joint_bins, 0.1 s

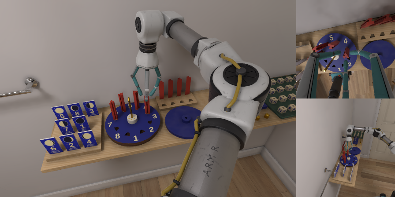R joints 122 52 -108 60 -73 94 -37, 675 -383 127, 2 10 -100, -71 -70 -8, 34, tips 0 -24 199, 19 12 199, -20 12 199. Torso joints 217. Base. Camera 101 -262 592, 75 -17 -64, -27 -96 -7

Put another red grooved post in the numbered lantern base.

131 127 127 123 126 130 146 51 128 128 128 128 128 128 128 128 128 128 128 128 128
